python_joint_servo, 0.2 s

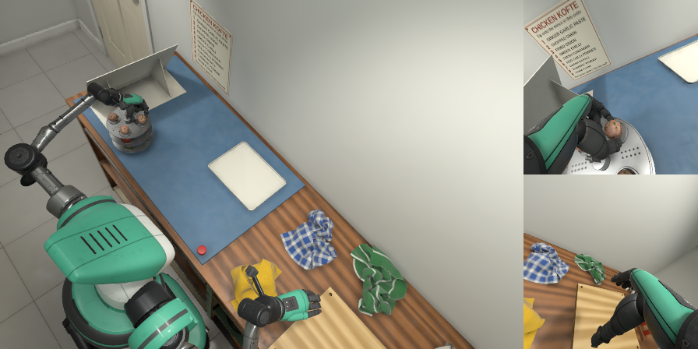R joints 106 99 -49 134 -102 98 -127, 378 -387 304, 21 -11 -97, 88 -41 24, 96, tips 15 -12 123, 21 106 124, 4 106 125, -13 107 122, -28 104 102. L joints 81 107 -61 96 107 -63 3, 433 552 169, 5 -21 -98, -98 -18 -1, 20, tips 14 -21 124, 15 -69 126, 7 -45 64, -10 -43 57, -22 -41 51. Torso joints 206. Base. Camera 67 -382 1354, 42 31 -85, 74 -66 13
right.servo_j([1.855, 1.719, -0.859, 2.339, -1.772, 1.703, -2.214])
right.gripper.move(0.096)
right.move_thumb(0.015, -0.012, 0.123)
right.move_index(0.021, 0.106, 0.124)
right.move_middle(0.004, 0.106, 0.125)
right.move_ring(-0.013, 0.107, 0.122)
right.move_little(-0.028, 0.104, 0.102)
left.servo_j([1.419, 1.869, -1.068, 1.673, 1.870, -1.092, 0.058])
left.gripper.move(0.020)
left.move_thumb(0.014, -0.021, 0.124)
left.move_index(0.015, -0.069, 0.126)
left.move_middle(0.007, -0.045, 0.064)
left.move_ring(-0.010, -0.043, 0.057)
left.move_little(-0.022, -0.041, 0.051)
torso.move(0.206)
base.move(0.000, 0.000, 0.000)

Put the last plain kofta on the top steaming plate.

right.servo_j([1.855, 1.720, -0.859, 2.339, -1.772, 1.703, -2.214])
left.servo_j([1.416, 1.877, -1.083, 1.682, 1.874, -1.073, 0.055])
left.gripper.move(0.005)
left.move_thumb(0.015, -0.026, 0.123)
left.move_index(0.016, -0.065, 0.125)
left.move_middle(0.007, -0.044, 0.066)
left.move_ring(-0.010, -0.042, 0.058)
left.move_little(-0.021, -0.040, 0.053)
